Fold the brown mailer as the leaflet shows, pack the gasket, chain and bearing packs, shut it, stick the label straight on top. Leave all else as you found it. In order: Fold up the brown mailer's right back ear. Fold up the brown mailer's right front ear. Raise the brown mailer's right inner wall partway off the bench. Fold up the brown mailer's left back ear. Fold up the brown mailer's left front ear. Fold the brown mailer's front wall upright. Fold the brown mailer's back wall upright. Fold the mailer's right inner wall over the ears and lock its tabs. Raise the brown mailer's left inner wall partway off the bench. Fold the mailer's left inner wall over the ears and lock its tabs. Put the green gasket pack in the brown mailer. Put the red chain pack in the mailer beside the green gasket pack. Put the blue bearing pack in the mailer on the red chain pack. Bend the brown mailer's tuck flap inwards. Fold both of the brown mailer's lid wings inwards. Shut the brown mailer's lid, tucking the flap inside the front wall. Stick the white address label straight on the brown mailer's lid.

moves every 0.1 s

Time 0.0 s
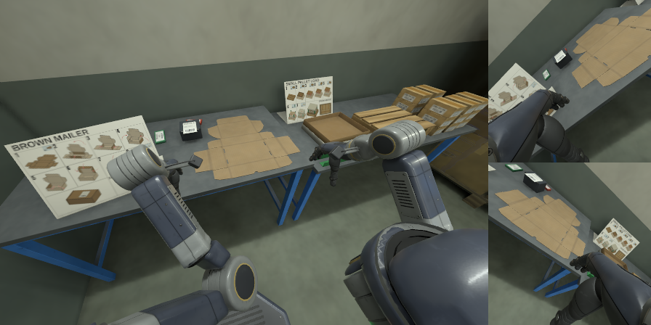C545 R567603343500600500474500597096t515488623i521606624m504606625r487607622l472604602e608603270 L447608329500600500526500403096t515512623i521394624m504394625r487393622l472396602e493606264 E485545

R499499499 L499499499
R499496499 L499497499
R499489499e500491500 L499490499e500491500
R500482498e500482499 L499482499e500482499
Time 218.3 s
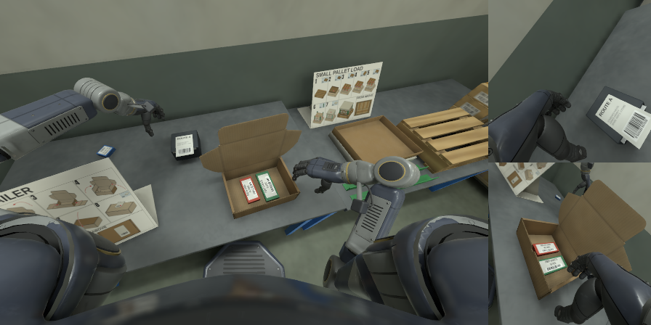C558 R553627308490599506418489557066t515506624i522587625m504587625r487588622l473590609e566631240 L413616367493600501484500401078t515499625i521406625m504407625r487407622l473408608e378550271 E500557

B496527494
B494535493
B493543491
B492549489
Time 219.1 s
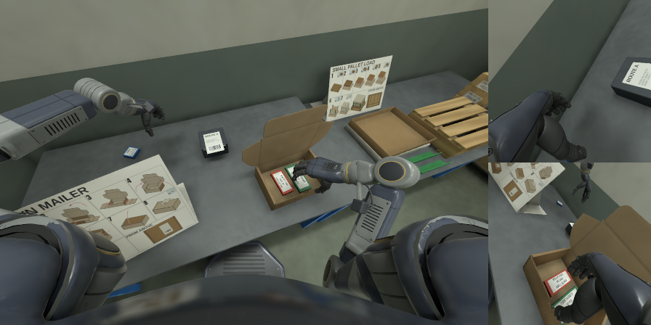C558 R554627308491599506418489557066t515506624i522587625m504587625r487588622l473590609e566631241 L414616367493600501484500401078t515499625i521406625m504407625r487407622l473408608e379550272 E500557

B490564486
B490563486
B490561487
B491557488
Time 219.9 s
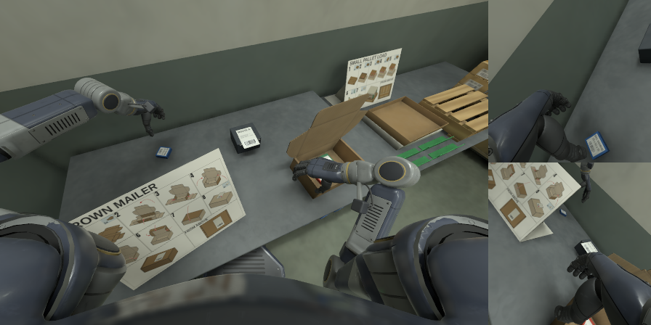C558 R555627308491599506418489557066t515506624i522587625m504587625r487588622l473590609e569631241 L414616368493600501484500401078t515499625i521407625m504407625r487407622l473408608e382550272 E500557

B496523495
B498514497
hold
hold
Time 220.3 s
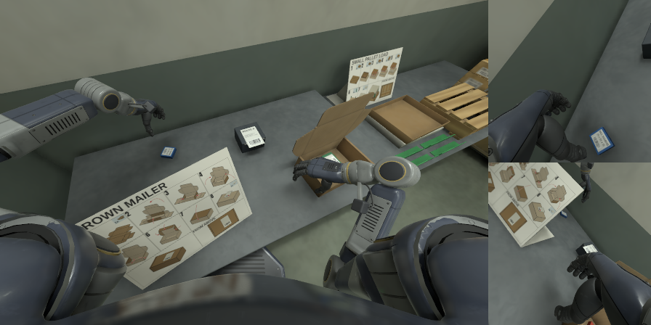C558 R555627308491599506418489557066t515506624i522587625m504587625r487588622l473590609e568631241 L415616368493600501484500401078t515499625i521407625m504407625r487407622l473408608e380550272 E500557

hold
hold
hold
hold
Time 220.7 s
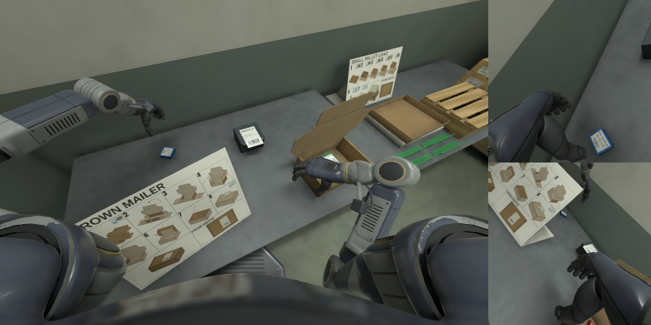C558 R554627308491599506418489557066t515506624i522587625m504587625r487588622l473590609e567631241 L414616367493600501484500401078t515499625i521406625m504407625r487407622l473408608e379550272 E500557

hold
hold
L501502499
L499517497
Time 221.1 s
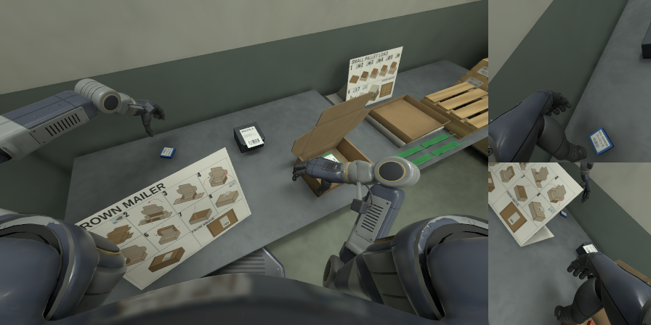C558 R554627308491599506418489557066t515506624i522587625m504587625r487588622l473590609e567631241 L414617367493600501484500401078t515499625i521406625m504407625r487407622l473408608e379550271 E500557

L497532496
L496540496e499520501
L496541496e501520502
L496540495e502522503
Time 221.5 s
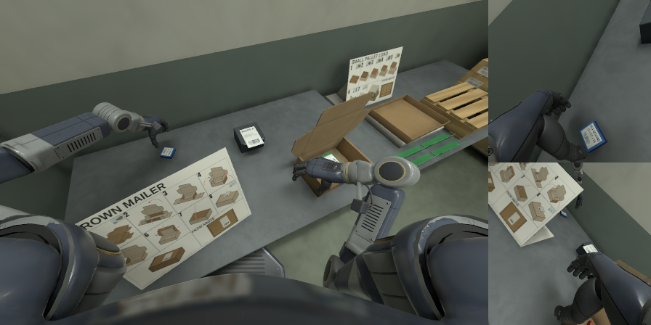C558 R554627308491599506418489557066t515506624i522587625m504587625r487588622l473590609e567631240 L412635366493600501484500401078t515499625i521406625m504407625r487407622l473408608e379559272 E500557

L497537495
L498522497
L500506498
hold
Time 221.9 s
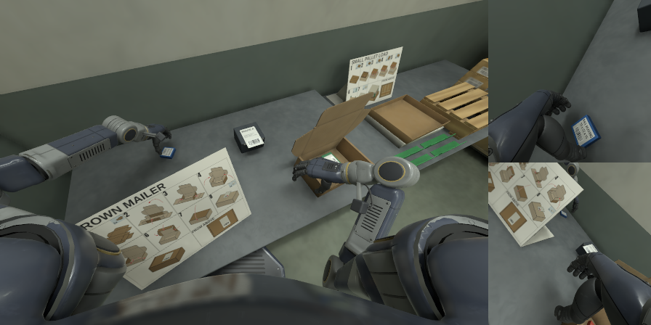C558 R554627308491599506418489557066t515506624i522587625m504587625r487588622l473590609e566631240 L411643365493600501484500401078t515499625i521406625m504407625r487407622l473408608e379565271 E500557

hold
hold
hold
L500511499t500498500i500502500m500501500
L500524499t500494500i500504500m500502500r500501500l499498499
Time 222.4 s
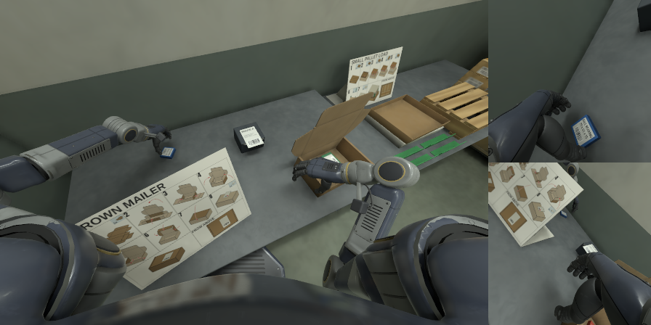C558 R554627308491599506418489557066t515506624i522587625m504587625r487588622l473590609e566631240 L411644365493600501484500401077t515499625i521407625m504407625r487407622l473408608e379567272 E500557

L501528499t500499500i500501500m500501500
L501525499t500493500i500504500m500503500r500503500l499500500e505514506
L500519499t500501500i500501500m500501500r500502500
L500513499m500501500
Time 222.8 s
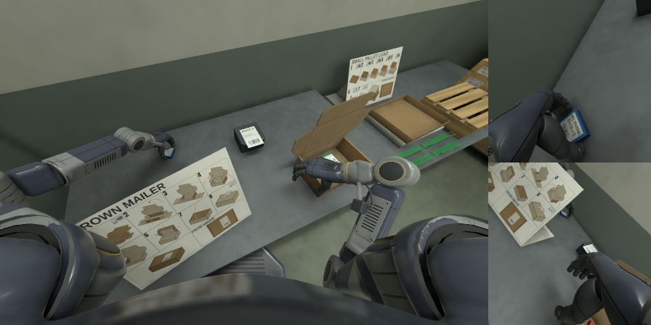C558 R554627308491599506418489557066t515506624i522587625m504587625r487588622l473590609e567631240 L411656365493600501484500401068t515494625i521411625m504410625r487409622l473410609e381573273 E500557

L500506499
Ll500497499
L501499499
Lt500498500i500502500m500503500r500503500l500499500
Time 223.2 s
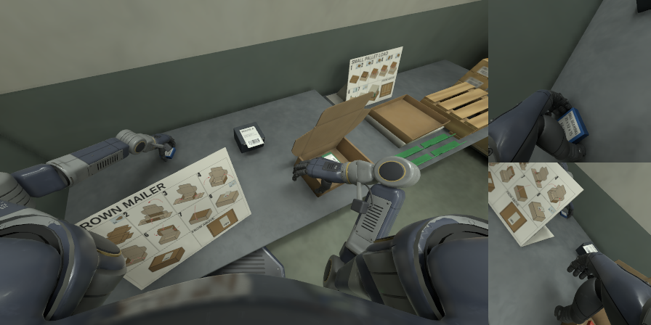C558 R554627308491599506418489557066t515506624i522587625m504587625r487588622l473590609e567631241 L411658365493600501484500401071t515497625i521410625m504410625r487409622l472408608e381574273 E500557

Lt500494500i500503500m500502500l500502501
Lt500499500i500502500m500502500
Lt500494500i500504500m500503500l500501500
Lt500486499i500509500m500505500r500503500l500502500
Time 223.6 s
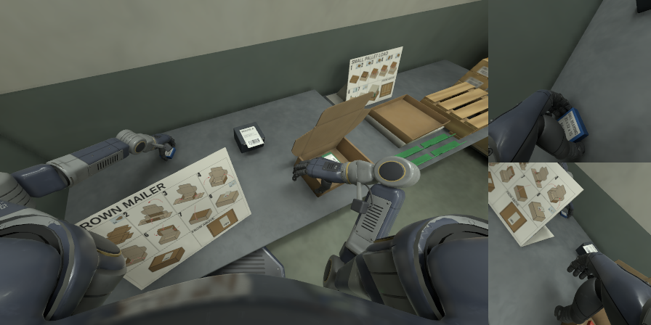C558 R554627308491599506418489557066t515506624i522587625m504587625r487588622l473590609e567631241 L411658365493600501484500401064t515493625i521414625m504413625r487412622l473411609e381574273 E500557

Lt500499500i500501500m500501500
Lt500494500i500504500m500503500r500508500l499506499
Lt500503500i501500500r500503500l499500500
Lt500499500i500503500m500504500r500503500l500497499
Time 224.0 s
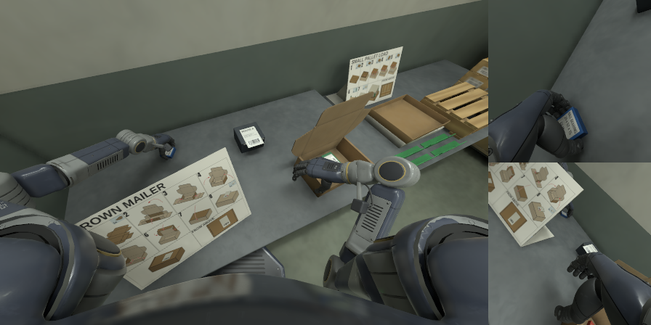C558 R554627308491599506418489557066t515506624i522587625m504587625r487588622l473590609e567631241 L411658365493600501484500401055t515488625i521417625m504417625r487418622l472416610e381574273 E500557

Lt500496499i500503500m500501500r500504500l500502499
Lt501484498i500508499m500503499
Lt501475495i500513498m500505499
Lt501474495i500514498m500506499r500504499
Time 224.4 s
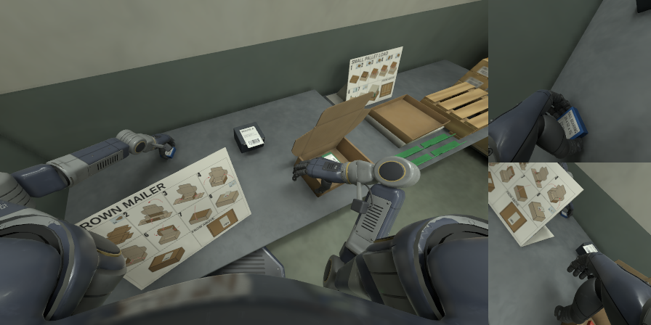C558 R554627308491599506418489557066t515506624i522587625m504587625r487588622l473590609e567631241 L411658365493600501484500401051t516485624i521419625m504419625r487419622l473420609e381574273 E500557

Lt501474494
Lt501473494i499515498r500505499
Lt501472494i499516498m500506499
hold
Lt501472493
hold
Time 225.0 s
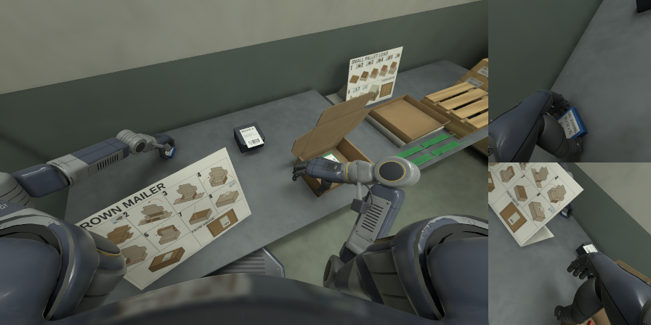C558 R554627308491599506418489557066t515506624i522587625m504587625r487588622l473590609e567631241 L411658365493600501484500401050t516484624i520419625m504419625r487420621l472420609e381574273 E500557

hold
L500486499
L500471499
L500457499e494472498
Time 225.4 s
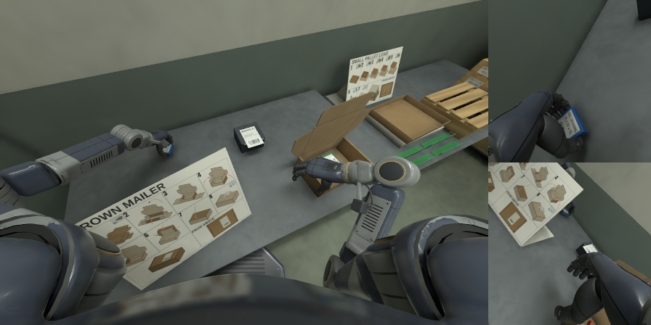C558 R554627308491599506418489557066t515506624i522587625m504587625r487588622l473590609e567631240 L411650365493600501485500401050t516484624i520419625m504419625r487420621l472420609e380571272 E500557

L502449499t499472494i500517498m500507499r501505500
L503445499
L505445498e498468496
L511446495e499468497
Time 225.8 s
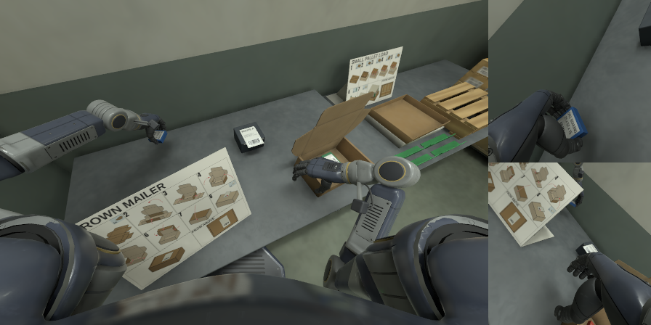C558 R554627308491599506418489557066t515506624i522587625m504587625r487588622l473590609e567631241 L412629365493600502485500401050t515484625i521419625m504419625r487419622l472420609e378557270 E500557

L517448493499501500500e501471498
L522452490499507499500e501476496
L528455488499514499500e501483496
L534459486499517499500e501487498
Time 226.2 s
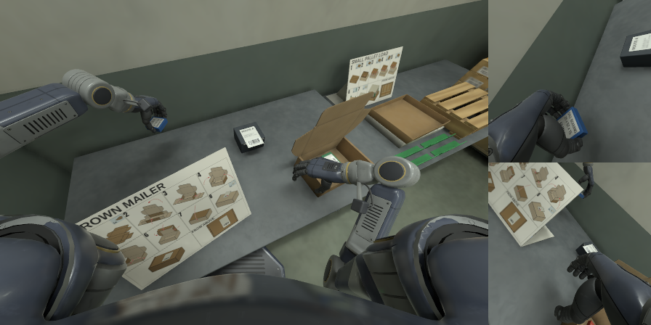C558 R554627308491599506418489557066t515506624i522587625m504587625r487588622l473590609e567631241 L423606360494600501471500404050t515484625i521419625m504419625r487419622l472420609e378546268 E500557

L538464484499517498500e502490501
L540467484499517498500
L542468483499516498500e503505510
L542469483499516498500
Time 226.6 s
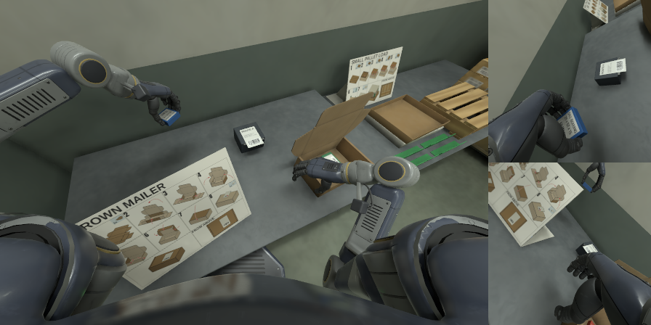C558 R554627308491599506418489557066t515506624i522587625m504587625r487588622l473590609e567631241 L441592353497600501448499415050t515484625i521419625m504419625r487419622l472420609e379544269 E500557

L542470483499516498500e505507516
L542469482499516498500e508508521
L539471483499515498500e509508522
L524482490499509499500
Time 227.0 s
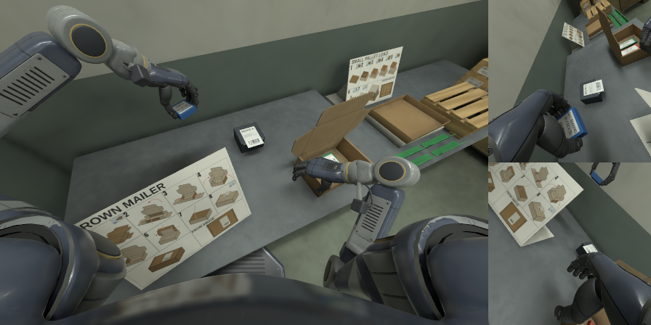C558 R554627308491599506418489557066t515506624i522587625m504587625r487588622l473590609e567631241 L456580346499600500431500428050t515484625i521419625m504419625r487419622l472420609e382546277 E500557

hold
L500499499
hold
hold
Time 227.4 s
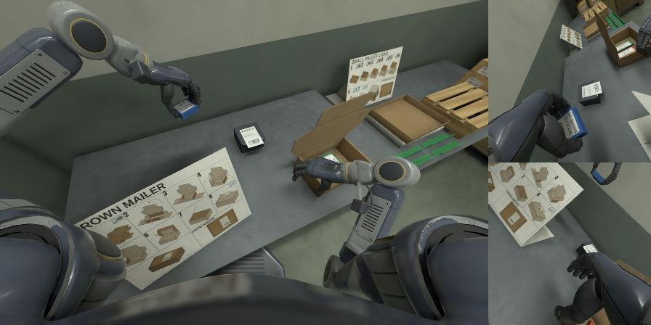C558 R554627308491599506418489557066t515506624i522587625m504587625r487588622l473590609e567631240 L458579346500600500429500429050t515484625i521419625m504419625r487419622l472420609e383546278 E500557

hold
hold
L501500499
hold
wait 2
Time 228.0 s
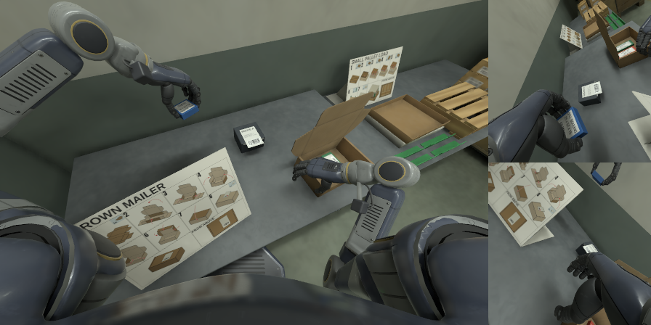C558 R554627308491599506418489557066t515506624i522587625m504587625r487588622l473590609e567631240 L458579346500600500429500429050t515484625i521419625m504419625r487419622l472420609e383546278 E500557

Le501505503
Le501516506
L501499499e502521508
Le502515506
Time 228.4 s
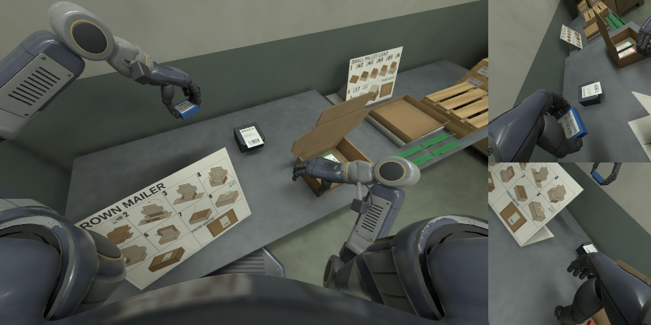C558 R554626308491599506418489557066t515506624i522587625m504587625r487588622l473590609e567631241 L458579346500600500429500429050t515484625i521419625m504419625r487419622l472420609e383552280 E500557

Re499499500
hold
hold
L500499498
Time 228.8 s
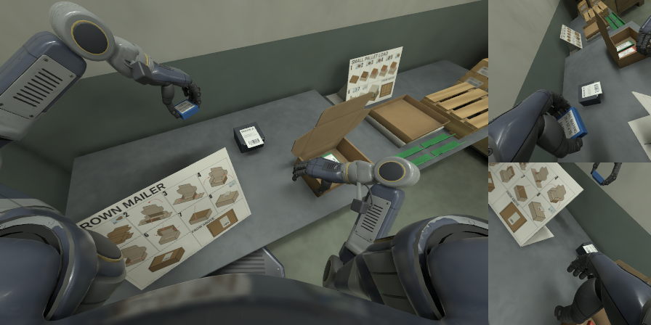C558 R554627308491599506418489557066t515506624i522587625m504587625r487588622l473590609e566631241 L458579346500600500429500429050t515484625i521419625m504419625r487419622l472420609e383553281 E500557

hold
B500499500
B499495502
B497488505
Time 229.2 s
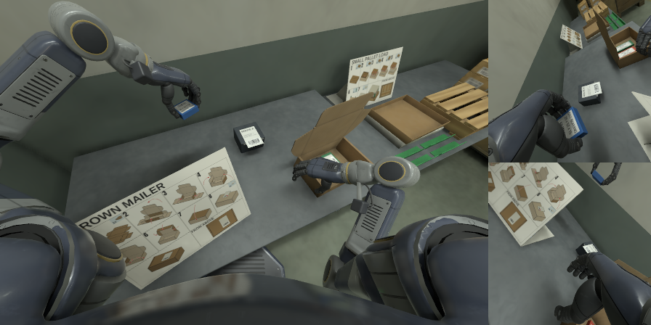C558 R554627308491599506418489557066t515506624i522587625m504587625r487588622l473590609e567631240 L459579346500600500429500429050t515484625i521419625m504419625r487419622l472420609e384553281 E500557

B495481508
B494474511
B493468514
B492462517
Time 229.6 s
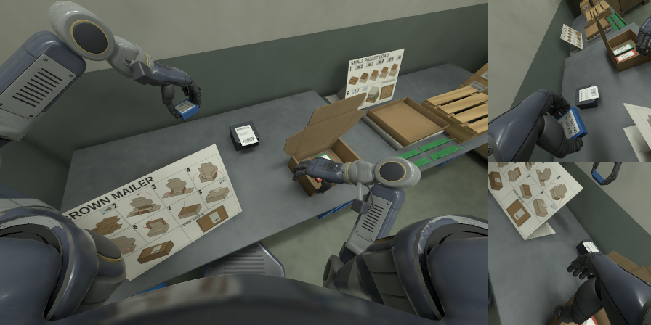C558 R554627308491599506418489557066t515506624i522587625m504587625r487588622l473590609e567631240 L459579346500600500429500429050t515484625i521419625m504419625r487419622l472420609e384553281 E500557

B490456519
B489451521
B489447523
B488442524
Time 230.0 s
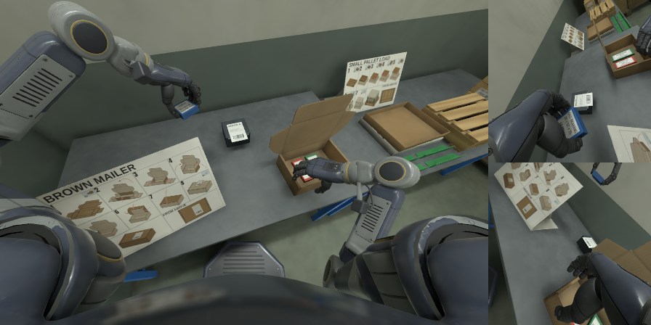C558 R554627308491599506418489557066t515506624i522587625m504587625r487588622l473590609e564631241 L459579346500600500429500429050t515484625i521419625m504419625r487419622l472420609e381553283 E500557

B487438526
B486436527
B486434528
B486432529
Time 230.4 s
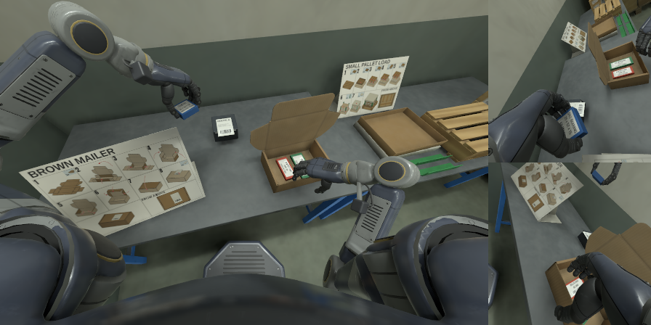C558 R554627308491599506418489557066t515506624i522587625m504587625r487588622l473590609e563631241 L458579346500600500429500429050t515484625i521419625m504419625r487419622l472420609e380553283 E500557

B486430530
B485430530
B485431529
B486433529
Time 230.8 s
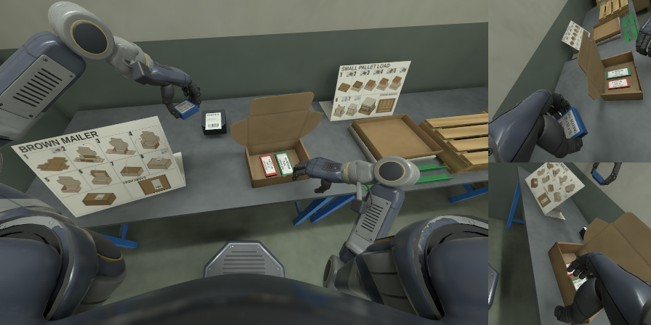C558 R554627308491599506418489557066t515506624i522587625m504587625r487588622l473590609e563631241 L458579346500600500429500429050t515484625i521419625m504419625r487419622l472420609e380553283 E500557

B487435528
B487437527
B487440525
B488444524
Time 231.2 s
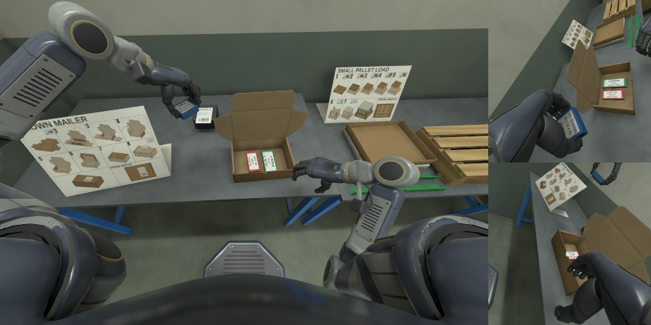C558 R554627308491599506418489557066t515506624i522587625m504587625r487588622l473590609e566631241 L458579346500600500429500429050t515484625i521419625m504419625r487419622l472420609e383553281 E500557

B489449522
B490454520
B491460517
B492466515
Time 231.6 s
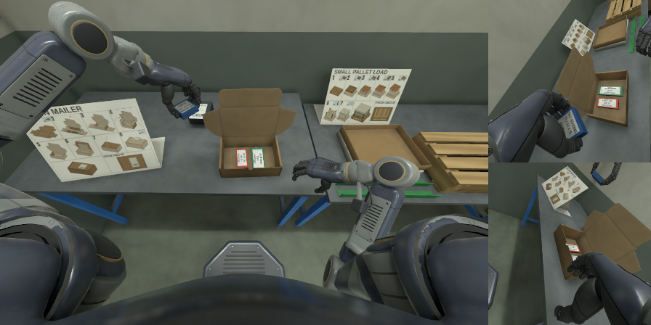C558 R554627308491599506418489557066t515506624i522587625m504587625r487588622l473590609e566631241 L458579346499600500429499429050t515484625i521419625m504419625r487419622l472420609e383553281 E500557

B494472512
B495478509
B496484506
B498491504
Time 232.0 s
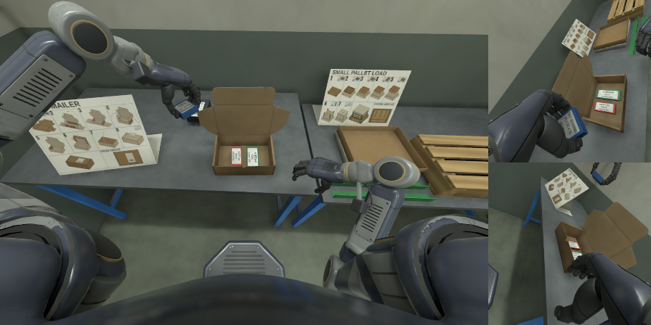C558 R554627308491599506418489557066t515506624i522587625m504587625r487588622l473590609e565631241 L458579346499600500429499429050t515484625i521419625m504419625r487419622l472420609e382553281 E500557

hold
hold
hold
hold
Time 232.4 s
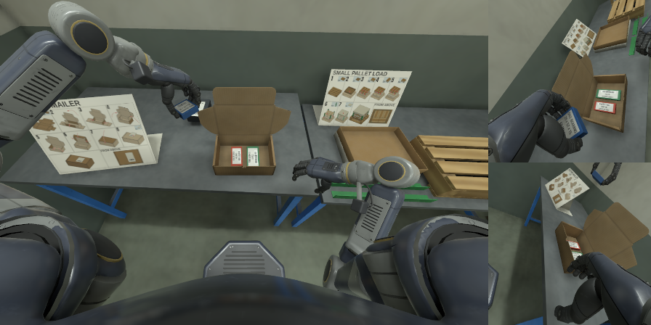C558 R554627308491599506418489557066t515506624i522587625m504587625r487588622l473590609e567631240 L458579346500600500429500429050t515484625i521419625m504419625r487419622l472420609e384553281 E500557

hold
hold
hold
hold
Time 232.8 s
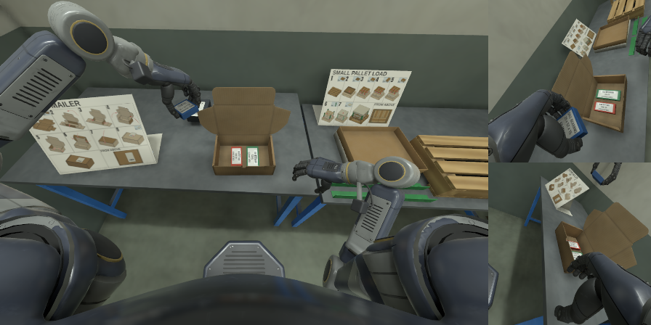C558 R554627308491599506418489557066t515506624i522587625m504587625r487588622l473590609e566631241 L458579346500600500429500429050t515484625i521419625m504419625r487419622l472420609e383553281 E500557

L511516503501508500500
L523533506501515501500
L527540507501518501500t500473493i500516498m501506499r500505499e513525519
L527540508502518500500e515525518
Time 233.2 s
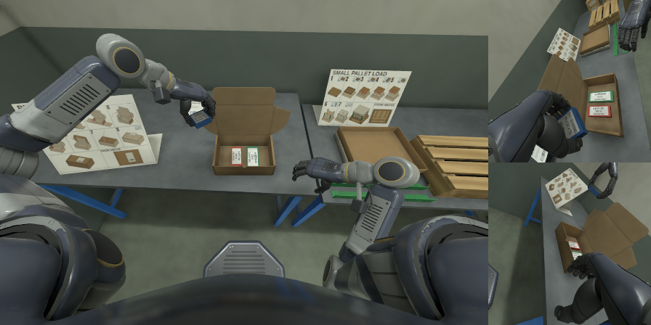C558 R554627308491599506418489557066t515506624i522587625m504587625r487588622l473590609e566631240 L467594349499600501416500446050t515484624i521419625m504419625r487419622l472420609e387561287 E500557

L526539507502518500500e517525518
L526539506502517501500e519524518
L526539507503517501500e520522517
L526539508502518500500t501472494e522520517
